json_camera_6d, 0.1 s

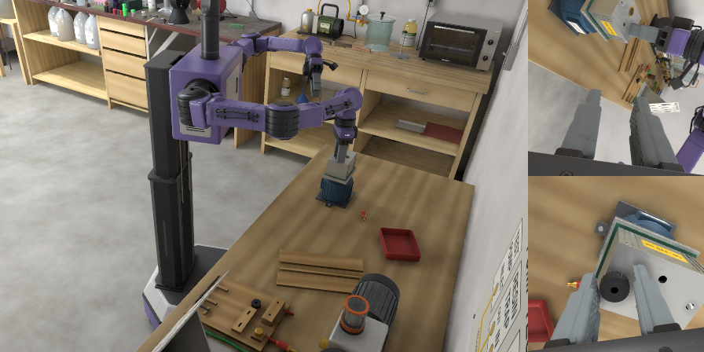R 265 -69 1529, -5 85 53, -8 -53 84, 34. L 202 -329 1683, 2 92 -39, 10 -39 -92, 30. Base. Camera 934, 6 -85 -53
{"right": {"position": [0.265, -0.069, 1.529], "rotation": [-0.995, 0.002, -0.096, -0.083, -0.530, 0.844], "gripper": 0.034}, "left": {"position": [0.202, -0.329, 1.683], "rotation": [0.995, 0.021, 0.101, 0.101, -0.385, -0.917], "gripper": 0.030}, "base": [0.000, 0.000, 0.000]}

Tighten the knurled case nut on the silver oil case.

{"right": {"position": [0.264, -0.069, 1.529], "rotation": [-0.995, 0.003, -0.097, -0.084, -0.530, 0.844], "gripper": 0.017}, "left": {"position": [0.202, -0.329, 1.683], "rotation": [0.995, 0.021, 0.101, 0.101, -0.385, -0.917], "gripper": 0.030}, "base": [0.000, 0.000, 0.000]}
